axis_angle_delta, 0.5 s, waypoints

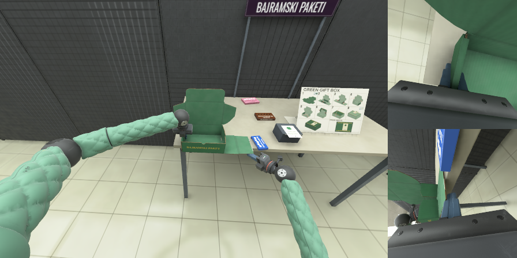R 695 -382 -14, 86 44 -26, -5 -42 -91, 0. L 842 4 24, 33 -5 -94, -13 -99 0, 9. Base. Camera 145 -8 644, 78 -6 -62, -7 -100 0

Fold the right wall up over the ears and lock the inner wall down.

right position: 1.2 1.5 7.5; rotation: -0.45 0.77 0.46 9.6; gripper: 2.3
left position: 0.0 0.0 -0.6; rotation: 0.07 -1.00 -0.06 1.2; gripper: 0.5
base: 0.0 0.0 0.0
